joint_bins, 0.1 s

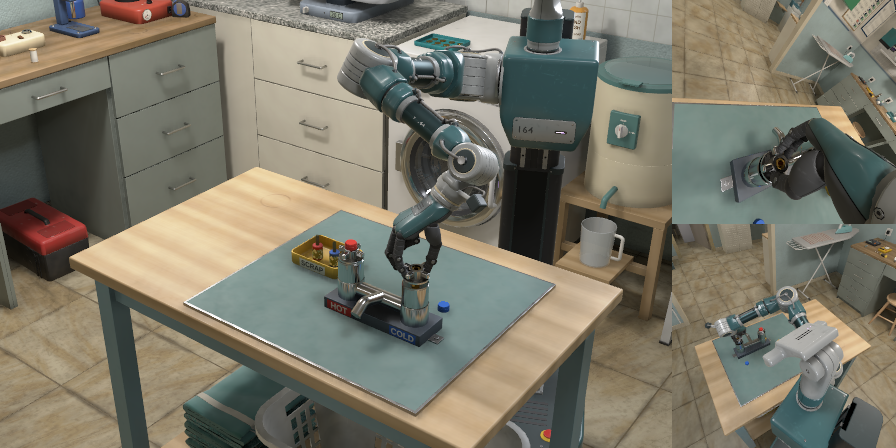R joints 111 31 -120 93 78 -93 127, 593 -179 149, -1 1 -100, 37 -93 -1, 26, tips 16 25 124, 23 66 126, 6 66 125, -10 43 56, -22 41 51. Torso joints 674. Base. Camera 2014 59 1001, -85 -23 -47, -26 97 -1

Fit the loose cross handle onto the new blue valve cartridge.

127 128 128 128 127 129 129 29 128 128 128 128 128 128 128 128 128 128 128 128 128 128 128 128 128 128 128
